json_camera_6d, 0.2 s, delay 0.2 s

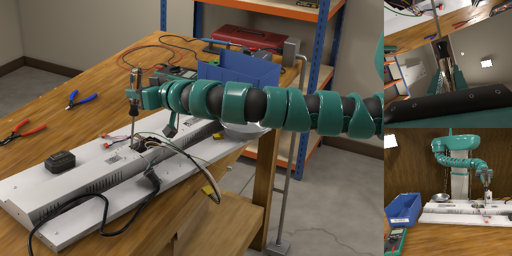R -138 -90 1344, -69 -12 71, -71 28 -64, 25. Camera 808, 3 -87 -49
{"arm": {"position": [-0.138, -0.090, 1.344], "rotation": [0.125, 0.953, 0.277, -0.713, 0.280, -0.643], "gripper": 0.025}}

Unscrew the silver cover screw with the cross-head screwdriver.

{"arm": {"position": [-0.147, -0.087, 1.349], "rotation": [0.227, 0.928, 0.297, -0.580, 0.374, -0.724], "gripper": 0.000}}
